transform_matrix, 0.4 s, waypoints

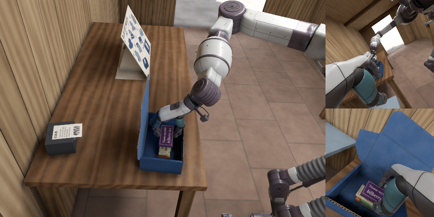R 733 1 875, 4 -1 -100, 100 1 4, 50, tips 21 22 153, 29 93 155, 5 93 154. L 543 467 993, 3 -37 -93, -16 91 -37, 54, tips 21 -21 154, 30 -95 155, 6 -95 155. Base. Camera 744 736 1673, 2 -74 -67, -99 -8 7
right matrix: -0.006 0.999 0.040 0.733 1.000 0.006 -0.009 0.001 -0.009 0.039 -0.999 0.875; gripper: 0.050; thumb: 0.021 0.022 0.153; index: 0.029 0.093 0.155; middle: 0.005 0.093 0.154
left matrix: -0.986 -0.162 0.033 0.543 -0.163 0.914 -0.371 0.467 0.030 -0.372 -0.928 0.993; gripper: 0.054; thumb: 0.021 -0.021 0.154; index: 0.030 -0.095 0.155; middle: 0.006 -0.095 0.155
base: 0.000 0.000 0.000

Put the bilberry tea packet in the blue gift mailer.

right matrix: -0.005 0.999 0.033 0.738 1.000 0.005 -0.004 0.001 -0.004 0.033 -0.999 0.846; gripper: 0.036; thumb: 0.023 0.052 0.146; index: 0.029 0.072 0.150; middle: 0.006 0.082 0.151
left matrix: -0.986 -0.162 0.033 0.543 -0.163 0.914 -0.372 0.467 0.030 -0.373 -0.927 0.993; thumb: 0.021 -0.021 0.153
